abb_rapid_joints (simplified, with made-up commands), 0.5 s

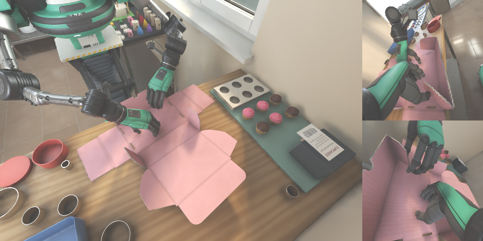R joints 51 14 -52 77 62 -67 -32, 516 51 868, 1 1 -100, 27 96 1, 40, tips 14 22 124, 21 77 125, 4 77 125, -13 77 122, -28 79 109. L joints 18 41 -18 115 68 -73 -31, 434 147 907, 4 -9 -100, -46 88 -9, 44, tips 15 -18 124, 21 -76 126, 4 -77 125, -13 -77 122, -27 -79 109. Torso joints 293. Base. Camera 883 3 1397, -51 29 -81, 50 87 0
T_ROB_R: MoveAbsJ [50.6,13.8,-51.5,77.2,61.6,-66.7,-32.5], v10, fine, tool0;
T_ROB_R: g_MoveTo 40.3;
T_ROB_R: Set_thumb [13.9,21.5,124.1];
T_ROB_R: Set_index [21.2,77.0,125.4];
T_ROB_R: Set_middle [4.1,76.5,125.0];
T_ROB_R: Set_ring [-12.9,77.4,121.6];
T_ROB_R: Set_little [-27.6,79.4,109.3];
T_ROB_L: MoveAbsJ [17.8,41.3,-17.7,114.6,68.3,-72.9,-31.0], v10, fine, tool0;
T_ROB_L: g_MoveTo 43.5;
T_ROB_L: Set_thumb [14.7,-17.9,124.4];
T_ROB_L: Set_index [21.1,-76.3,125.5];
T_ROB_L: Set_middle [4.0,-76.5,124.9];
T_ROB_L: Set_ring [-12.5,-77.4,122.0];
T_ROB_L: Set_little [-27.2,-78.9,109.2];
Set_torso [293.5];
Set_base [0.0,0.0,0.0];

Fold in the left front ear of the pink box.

T_ROB_R: MoveAbsJ [49.6,13.7,-51.4,75.9,62.1,-65.1,-34.1], v20, fine, tool0;
T_ROB_R: g_MoveTo 37.6;
T_ROB_R: Set_thumb [15.1,23.3,124.1];
T_ROB_R: Set_index [21.1,76.8,125.5];
T_ROB_R: Set_middle [4.1,76.2,125.7];
T_ROB_R: Set_ring [-12.8,77.8,121.8];
T_ROB_L: MoveAbsJ [17.1,40.1,-21.7,115.1,69.2,-72.9,-37.3], v100, fine, tool0;
T_ROB_L: g_MoveTo 42.2;
T_ROB_L: Set_thumb [16.2,-19.3,124.4];
T_ROB_L: Set_index [20.6,-76.2,125.6];
T_ROB_L: Set_middle [4.1,-76.8,125.0];
T_ROB_L: Set_little [-27.2,-78.7,109.3];
Set_base [-0.1,0.0,0.0];
